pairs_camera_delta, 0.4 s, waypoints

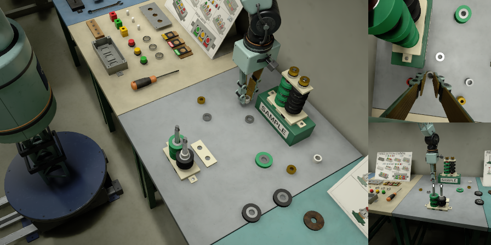R 222 -98 1219, 0 59 81, -87 39 -29, 23. Camera 970, 0 -59 -81

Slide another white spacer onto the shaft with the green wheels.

position x=-21 y=-31 z=-74 rotation rx=-0.3 ry=-0.6 rz=+0.5 grip=-8
